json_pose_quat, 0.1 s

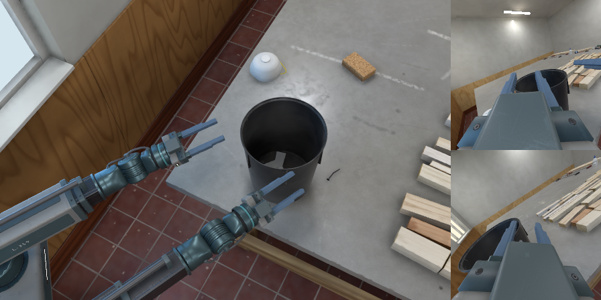R 842 110 293, 94 33 -5, 25 -80 -54, 40. L 693 296 345, 98 7 16, 11 -97 -20, 40. Camera 605 -384 1375, 8 51 -86, 96 -27 -8
{"right": {"position": [0.842, 0.110, 0.293], "rotation": [0.305, -0.721, 0.085, -0.616], "gripper": 0.040}, "left": {"position": [0.693, 0.296, 0.345], "rotation": [0.106, -0.647, 0.042, -0.754], "gripper": 0.040}}

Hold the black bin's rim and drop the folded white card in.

{"done": true}
